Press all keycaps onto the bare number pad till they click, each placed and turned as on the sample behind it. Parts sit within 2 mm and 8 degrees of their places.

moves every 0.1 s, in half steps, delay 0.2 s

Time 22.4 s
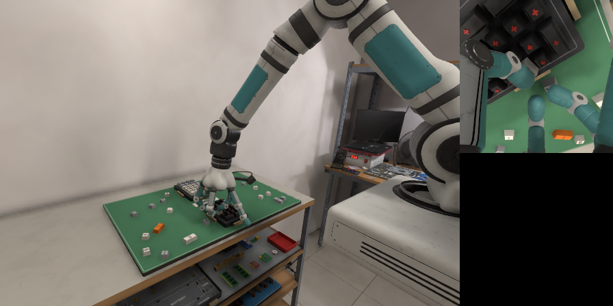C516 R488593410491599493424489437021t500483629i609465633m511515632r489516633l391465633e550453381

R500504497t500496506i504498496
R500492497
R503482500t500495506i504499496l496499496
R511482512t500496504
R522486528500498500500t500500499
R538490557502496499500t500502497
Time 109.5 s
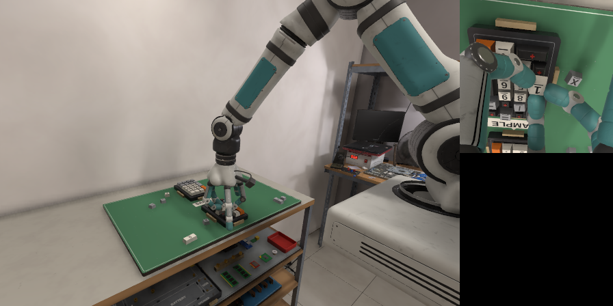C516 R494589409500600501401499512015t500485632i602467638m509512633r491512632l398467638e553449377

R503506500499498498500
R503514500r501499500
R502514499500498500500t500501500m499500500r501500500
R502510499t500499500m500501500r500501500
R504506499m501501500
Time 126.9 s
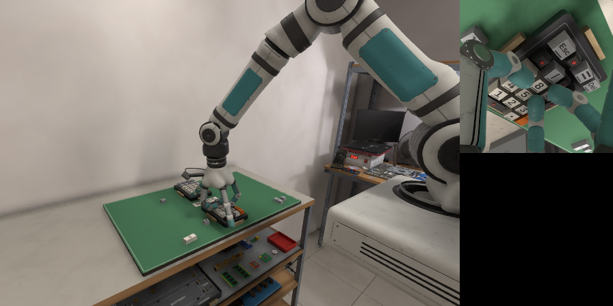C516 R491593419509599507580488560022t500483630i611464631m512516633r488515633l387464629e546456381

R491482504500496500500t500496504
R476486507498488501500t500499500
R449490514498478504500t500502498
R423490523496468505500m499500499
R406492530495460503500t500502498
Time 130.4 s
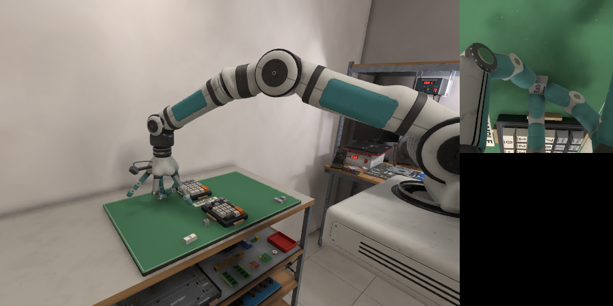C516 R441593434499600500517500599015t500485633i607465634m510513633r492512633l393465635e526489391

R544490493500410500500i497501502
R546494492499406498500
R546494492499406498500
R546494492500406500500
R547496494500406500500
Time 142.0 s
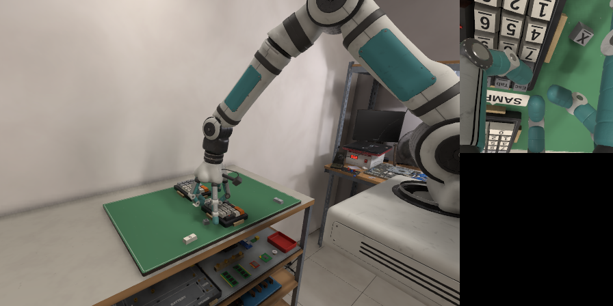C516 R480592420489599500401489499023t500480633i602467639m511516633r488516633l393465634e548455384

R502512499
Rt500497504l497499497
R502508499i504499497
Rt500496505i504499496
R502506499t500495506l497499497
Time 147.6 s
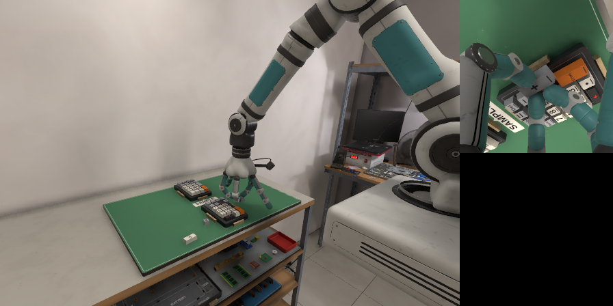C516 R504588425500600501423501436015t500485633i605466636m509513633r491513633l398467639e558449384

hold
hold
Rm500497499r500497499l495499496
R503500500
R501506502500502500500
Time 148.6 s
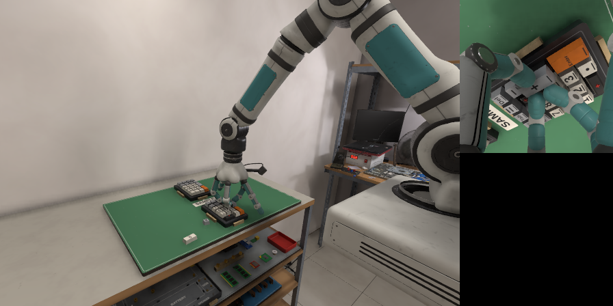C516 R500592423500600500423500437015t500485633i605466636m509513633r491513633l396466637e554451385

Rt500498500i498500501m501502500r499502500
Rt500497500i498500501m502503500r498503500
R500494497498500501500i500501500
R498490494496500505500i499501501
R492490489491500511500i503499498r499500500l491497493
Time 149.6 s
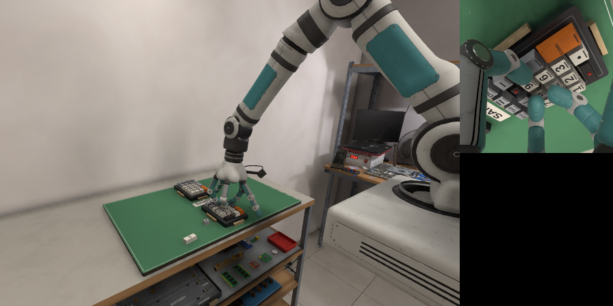C516 R497592421491599492423488437023t500481633i609464632m511516633r488516633l396466637e555451386

R502512499l497499497
hold
Rt500497504
Rr501500500
Rt500496505
R500494497
R499482496500502500500t500495506
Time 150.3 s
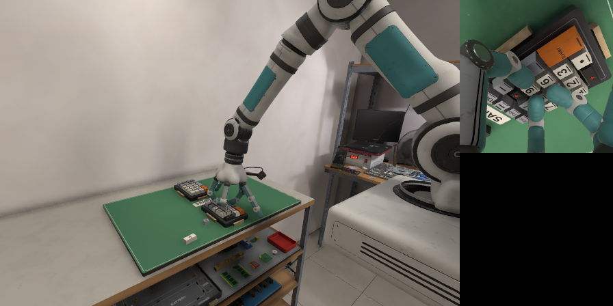C516 R497593421491599493423488437021t500483630i612463630m511515633r488516633l388464630e554452386

R497482490500512500500
R491488480500524500500t500500501
R482492464502544499500t500502498l499500499
R471492452502560496500t500503497
R466492445501568494500i500500499
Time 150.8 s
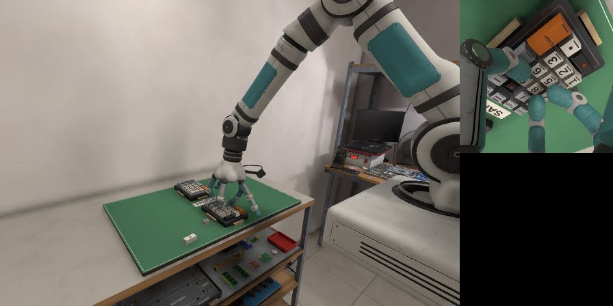C516 R495590419491599493418488445024t500478636i612464630m511515633r489516633l388464630e555450384

R466492445501570494500
R466494445499570496500i501500499
R466496445499570496500
R465500444499574496500
R463502441499576496500
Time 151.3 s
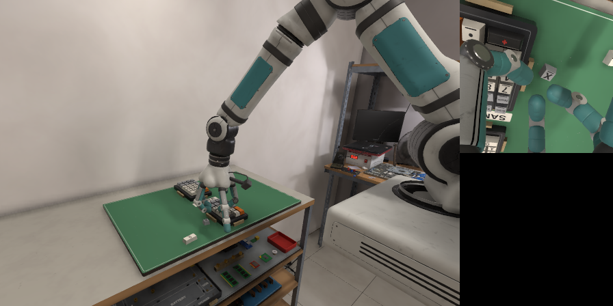C516 R486589405494600500400494503022t500481633i612464629m511515633r489516633l387464629e551450375

R463504438497578495500
R463504441495578496500
R473504455496560498500
R485502472497536500500
R494500487498518501500
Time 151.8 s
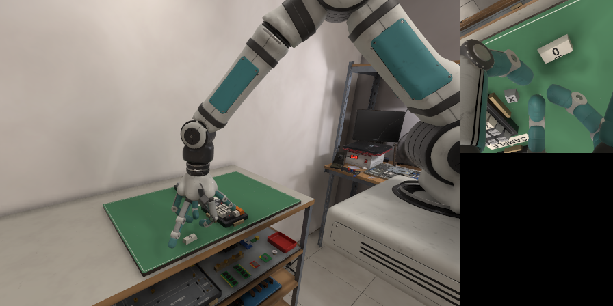C516 R475590389499600501427499568022t500481633i613464629m511515633r489516633l387464629e544453368

hold
hold
hold
R500512497
R499526496
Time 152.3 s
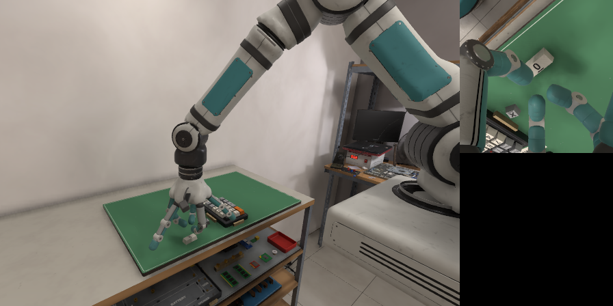C516 R473591385500600500440500580022t500481633i613464629m511515633r489516633l387464629e542454367

R499532496
R499528498
R500520500
R503510500t500502500m499498500r501498500
R504504499t500505500m497496500r503495500
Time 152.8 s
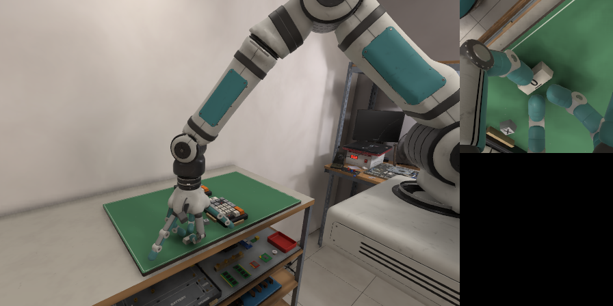C516 R472597384500600500440500580022t500481633i613464629m511515633r489516633l387464629e538458368

Rt500505500m497496500
Rt500505500m497495500r503495500
Rt500501498i499500501m499498498r501498498
Rt500502497i495501504l504501504
R502498499i494502505l505501505
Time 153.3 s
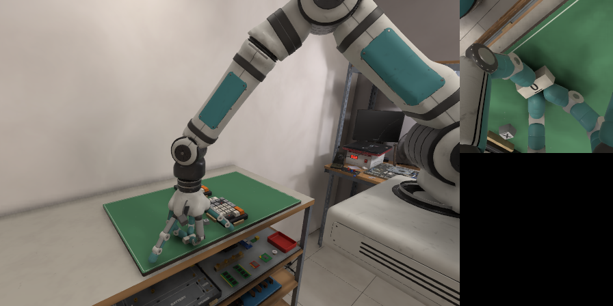C516 R472599384500600500439500580015t500484634i613464629m509513634r491513634l387464629e538459368

R502490499i494502505l506502505
R503480500500498500500t500502499i495502504l503501503
R507464503500490500500
R511452505500476500500i496501503l503501502
R515456511500454500500i496501503l502500501
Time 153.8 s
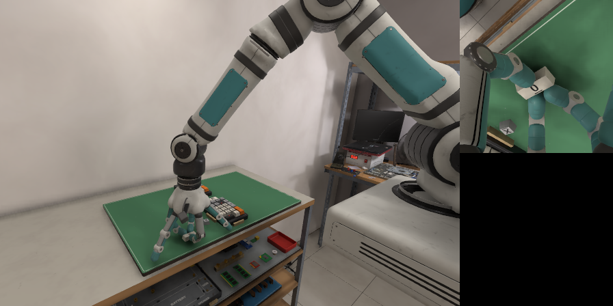C516 R472597384500600500439500579016t500484632i607465634m509513633r491513633l393465634e539458368

R522472517500434500500
R527486520500420500500l503501502
R528492522500412500500
R529494521502410499500
R528494522502410499500
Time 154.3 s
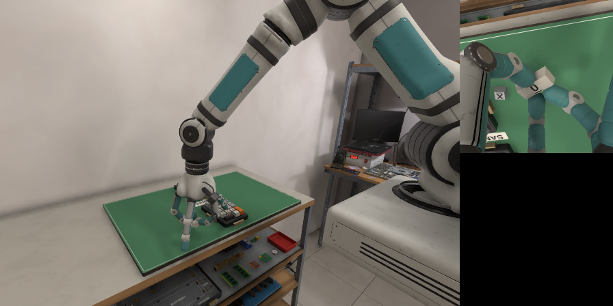C516 R477588388499600500406500533016t500484633i602467638m509513633r491513633l396466636e545452368

R529496521500410500500
R529498521500408500500
R529498521502408499500
R528498522502410499500
R528498522500410500500
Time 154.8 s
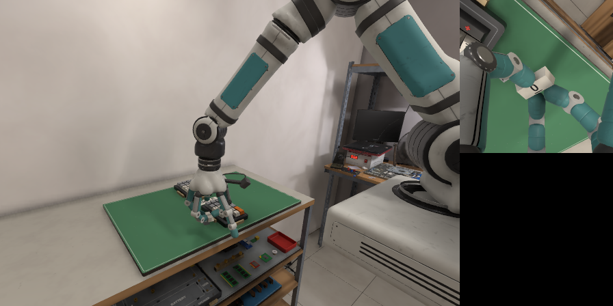C516 R484588394500600500409500458016t500484633i602467638m509513633r491513633l398467638e549450371

R531498522500408500500
R531500522500408500500
R529500521500410500500
R529502521500410500500m500497499r500498499
R528502522502410499500
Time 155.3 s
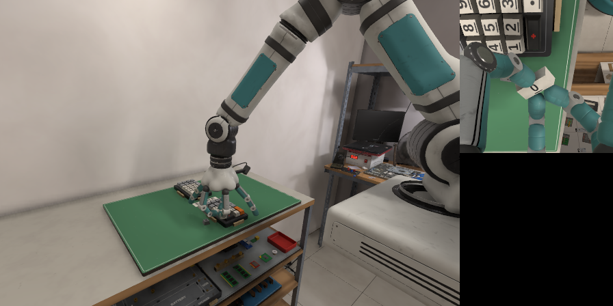C516 R492588400500600500482500402016t500484633i602467638m509513633r491513633l398467638e553448373

R527502520502416499500
R524500517500426500500
R518500512500446500500
R513500508500466500500
R507500503500484500500
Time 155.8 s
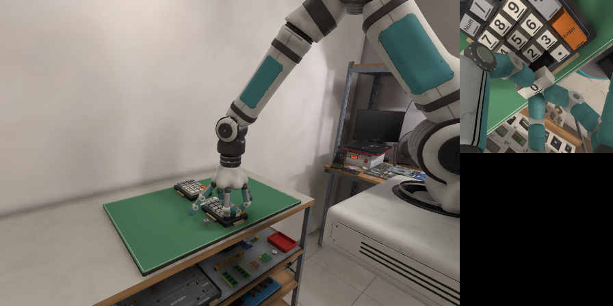C516 R498589406500600500555500416016t500484633i602467638m509513633r491513633l398467638e555447375

hold
hold
R502506499
R503514498m500498499
R503514498t500501500m500499500r500499500
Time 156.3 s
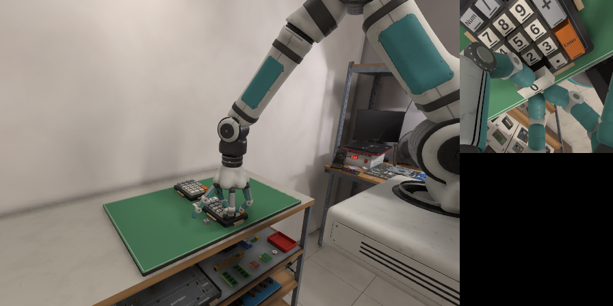C516 R499589406500600500563500423016t500484633i602467638m509513633r491513633l398467638e556447376

R503510500t500499500m500501500r500501500
R503506500m501501500r499501500
Rt500498500
R502500499t500498500i502499499m502502500r498502500l498499499
R502498499498502501500t500498500i506498495l494498495
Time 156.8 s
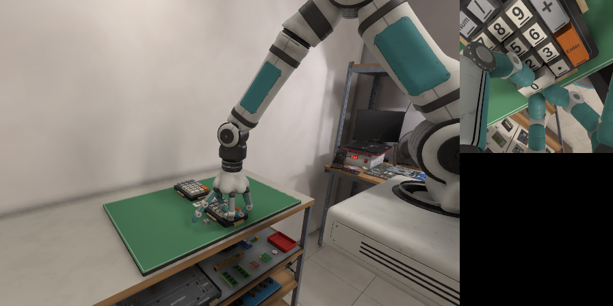C516 R499593406500600500563500422017t500483633i602467638m509513633r491513633l398467638e554449377

R503494498i506498495l494498495
R507488495496500498500
R514488488489500491500i505499496l496499497
R516494484484500487500i504499497l496499497
R512502489489500491500i504499497l497499497
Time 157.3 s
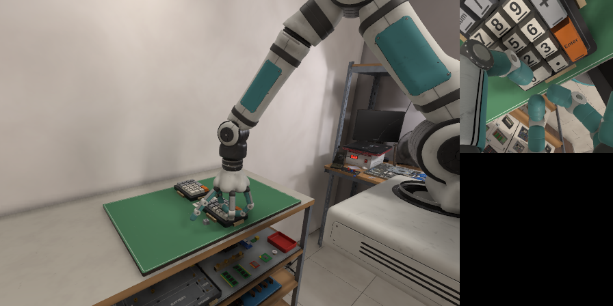C516 R500591405502600497563497422022t500481633i608465633m511515633r489515633l392465633e554448377

R507510495l498499498
R503512498m500500499
R503514498i501500499
R503512498
Rt500497504
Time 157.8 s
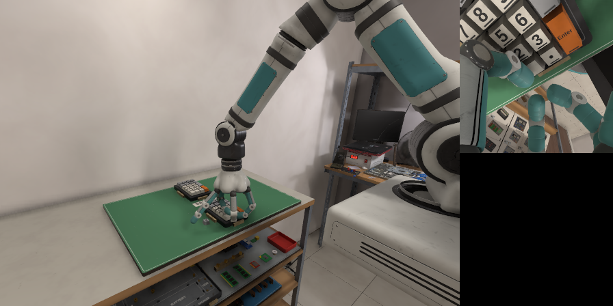C516 R501593403507599491562489422021t500483630i612464630m511515633r489515633l388463629e552450378

hold
Rt500496505
R505504497t500495506
R505490497
R508472497499502498500t500494506
R515464497503512498500t500496504
R527464496509526496500t500501499
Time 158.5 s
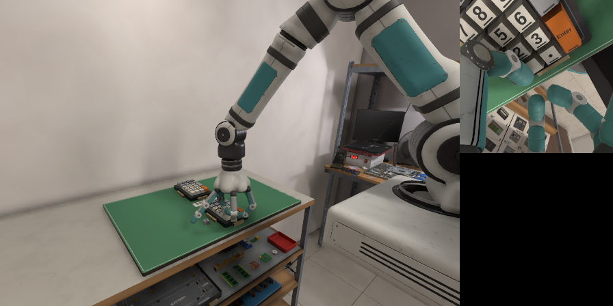C516 R502592403507599491562489422021t500482632i613464629m511515632r489515633l388463629e553450378

R544478493517546493500t500503497
R557492491522562489500
R552510490517554490500
R535522495511538492500
R519528499505520494500
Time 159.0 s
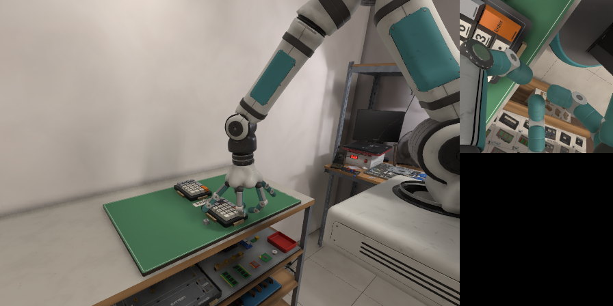C516 R512586402512599500528497404022t500481633i613464629m511515632r489515633l388463629e560444373

R507528500
R503522498
R502512499
R502506499
R500502500
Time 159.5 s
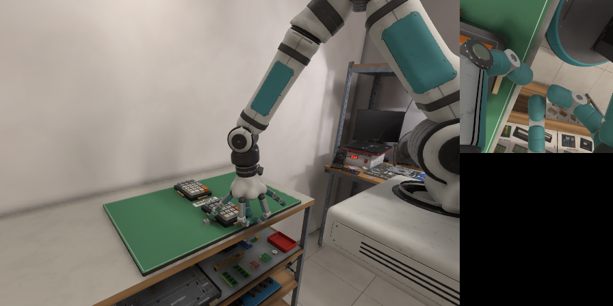C516 R515593401515599502515500401022t500481633i613464629m511515632r489515633l388463629e556446374

R494504495
R485506489
R482504488
R486500490
R487500492
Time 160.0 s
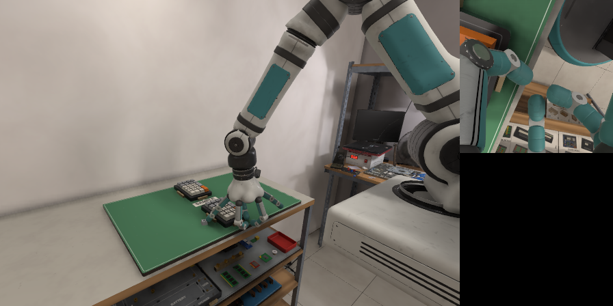C516 R512595400515599502516500401022t500481633i613464629m511515632r489515633l387463629e554448374

R484500492
R488498494
R494496495
R498488497
R502480499
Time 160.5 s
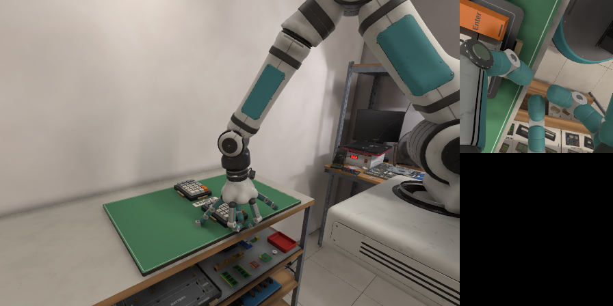C516 R508595398515599502515500401022t500481633i613464629m511515632r489515633l387463629e552449373

R503470500
R501466502500502500500
R488478504501512502500
R470492506501526504500
R438502512499550508500
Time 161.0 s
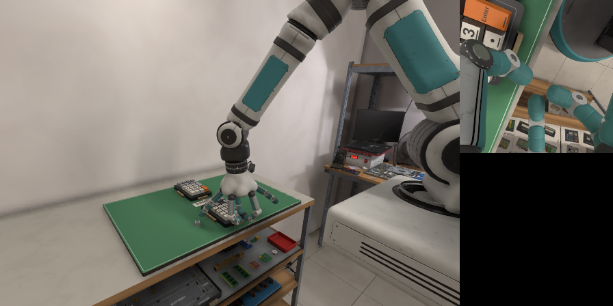C516 R508589398515599502515500401022t500481633i613464629m511515632r489515633l387463629e555446372

R408504519500572514500
R395506521503584515500
R396506520506584515500
R422504514505564511500
R451500508503540508500
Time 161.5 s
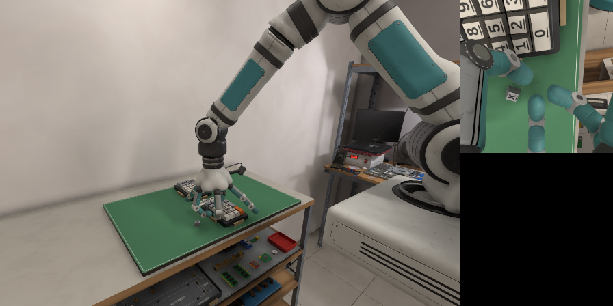C516 R488590401506600498463500407022t500481633i613464629m511515632r489515633l387463629e548452375

R478498503503520505500
hold
R503498500
R503498500
R503500500
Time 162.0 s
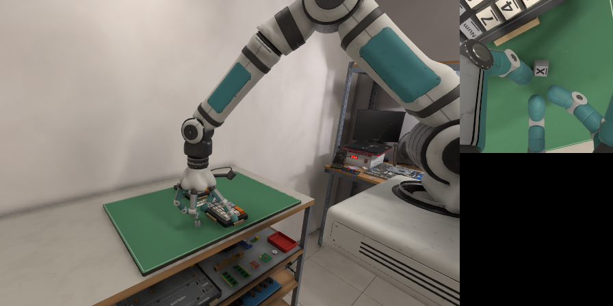C516 R475590404500600500433500425022t500481633i613464629m511515632r489515633l387463629e543456376

R502510496498492501500
R503524493498486501500
R503530493500488500500
R504528495500492500500
R503520498501494502500
R504512499t500501500m499499500r501498500
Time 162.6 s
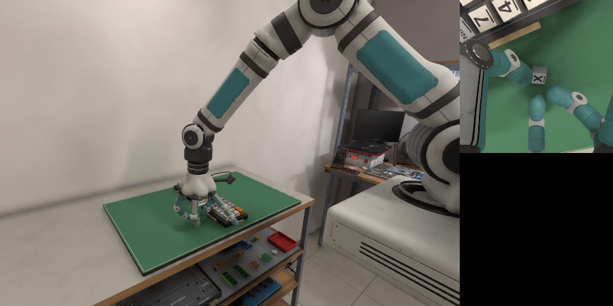C516 R475595403500600500439500421022t500481633i613464629m511515632r489515633l387463629e541459376

R504504499500500500500t500505500m497496500r503496500
Rr503495500
Rt500505500m497496500r503495499
R502498499m497496500r503495499
Rt500502498i498500501m499499498r502498498l501501501
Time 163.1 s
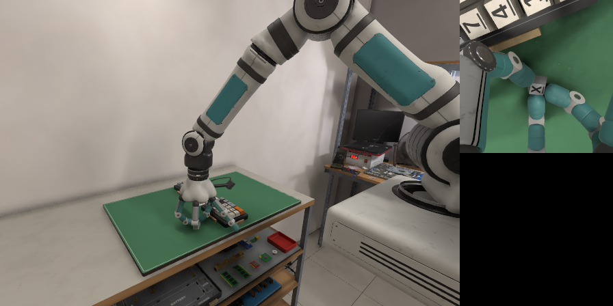C516 R475599403500600500441500419015t500484633i613464629m509513633r491513633l387463629e539460377

Ri495501504l505502504
R503494500i495501504l506502505
R504482502l506502505
R510464510500494500500i497501503r501498498
R519452523500484500500i496501503l504501503
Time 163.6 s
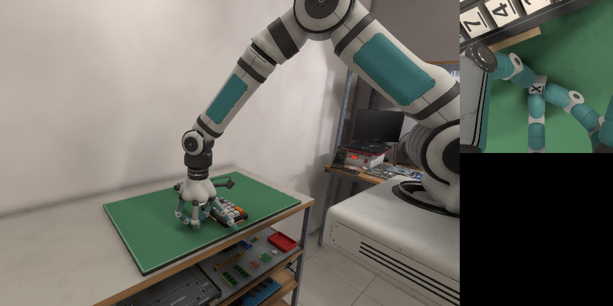C516 R475598403500600500441500419014t500485633i609465632m509512632r492512633l392465633e539460377

R536456548500468500500i496501503l504501503
R551468569500454500500i495502504
R558484579500448500500
R558498579500450500500
R546504561500460500500
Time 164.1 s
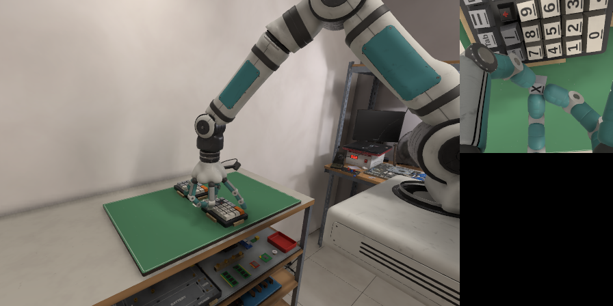C516 R482589413500600500461500408014t500485633i604466636m509512632r491512633l397466637e547454379

R528502536502474499500
R514500517502488499500
hold
hold
hold
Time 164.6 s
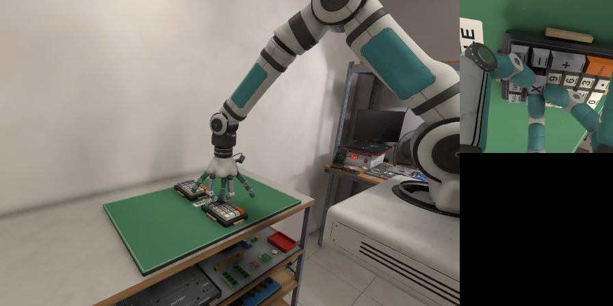C516 R492589426500600499491499400014t500485633i602467638m509512632r491512633l398467638e551454386

R502506499501506502500
R502514499501510502500m499499500
R502514499t500501500r500499500
R503510500t500499500m500501500r500501500
R503506500
Rt500498500m501501500r499501500
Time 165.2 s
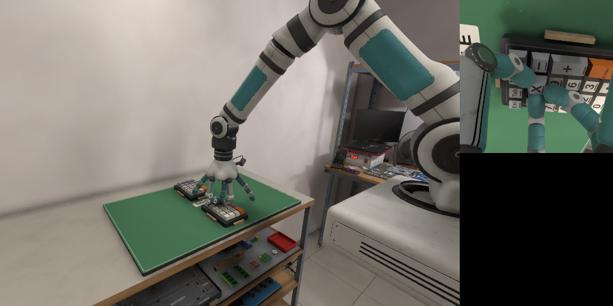C516 R492592426500600500487500401014t500485633i602467638m509512633r491512633l398467638e550455386

Rm501502500r499501500
Rt500497500m502502500r498503500
R502494496497500500500
R501490492494500502500
R502490482487500502500i504498497r499501500l496499497
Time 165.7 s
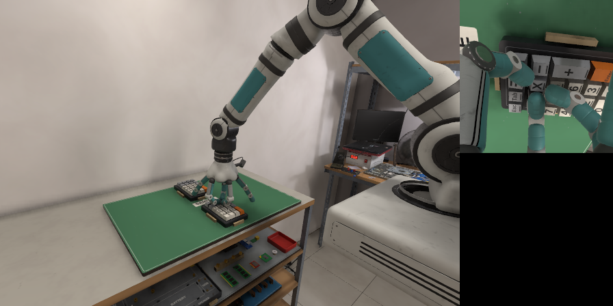C516 R492593427500600500487500401018t500482633i602467638m510514632r491513633l398467638e550455387

R500494473480500502500i507497494l493498494
R498502480484500502500i509497493l492497493
R500508493494500502500i507498494l493498494
R503512498l496499497
R503514498i501500499
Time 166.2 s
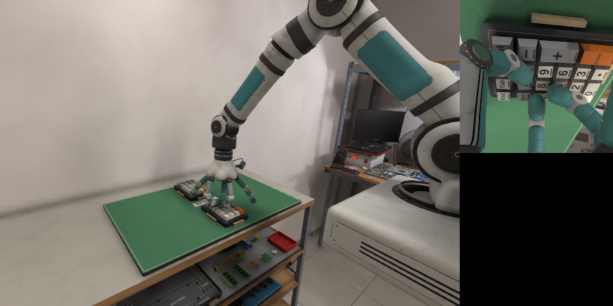C516 R491592422499599488487488402022t500481633i608465633m511515632r489515633l393465633e550456388

R503514498l499499499
Ri502499498
R504508495t500498504
Rt500497505i504499496l499500500
R504504495t500494505m502502500r498502500
R504490495t500489506m504505500r496505500
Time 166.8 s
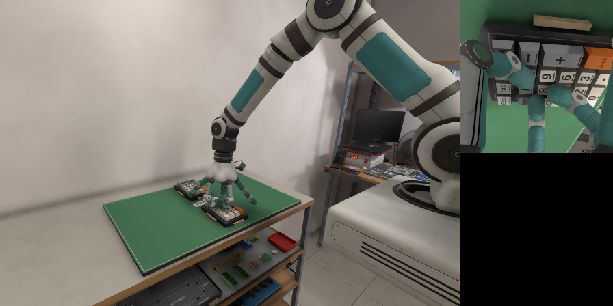C516 R491593422498599489487489402021t500483630i609464633m511515632r489515633l388463630e549457388

R504472495t500483506i502499498m506508500r494508500
R501454502500500500500t500483503m505508500r495507500
R499444508503500500500t500494499
R493442515507500500500t500502497i504499496
R489444520510500497500
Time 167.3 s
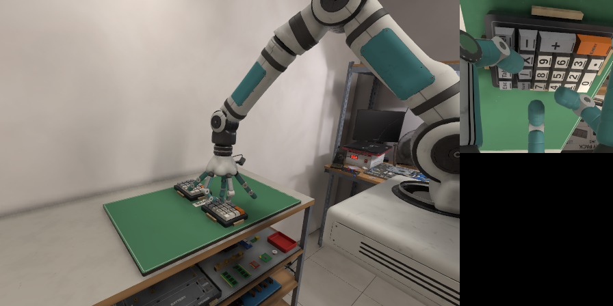C516 R491586422498599489487489402044t500466636i609464632m516522632r484522633l387463629e552454386

R488444521510500497500
R486444522512500499500i503499497
R493450517509500499500
R497458510506500498500
R499476506
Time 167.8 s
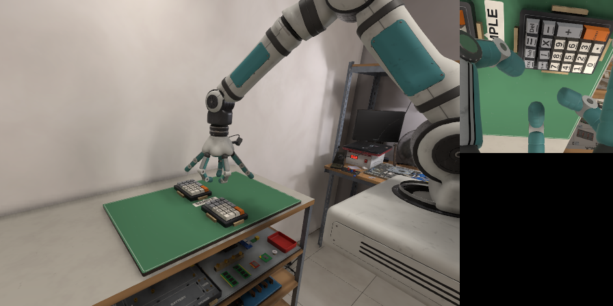C516 R488573427499600497486497401044t500470633i610464632m517524632r483524633l387463629e556449382

hold
hold
hold
hold
hold
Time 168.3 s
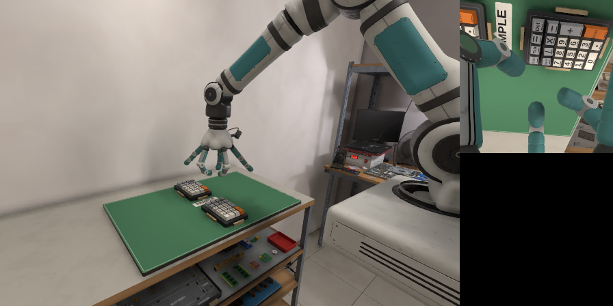C516 R487567429500600500486500401044t500470633i610464632m517524632r483524633l387463629e557448381

hold
hold
hold
hold
hold
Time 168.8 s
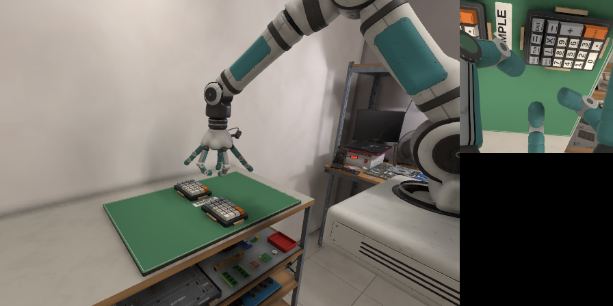C516 R487567429500600500486500401044t500470633i610464632m517524632r483524633l387463629e557448381

done
